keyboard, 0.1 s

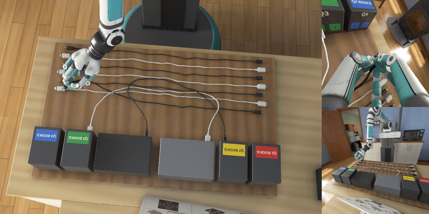R -316 1261 506, -64 62 -45, -39 24 89, 7, tips 0 -10 143, 8 -3 143, 5 8 143, -5 14 145, -12 -8 144. Base. Camera 1412, 0 95 31, 100 0 0

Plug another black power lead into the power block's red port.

> d9 r2 s1 q4 x7
